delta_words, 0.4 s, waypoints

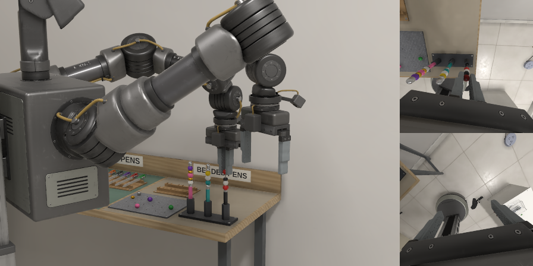R 140 362 1344, 0 100 0, 59 0 -81, 110. L 70 485 1722, 0 100 0, 76 0 -65, 14. Camera 640, 0 21 98, 100 1 0

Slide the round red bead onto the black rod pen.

R right 0 L down 9 tipaway 0 close 2
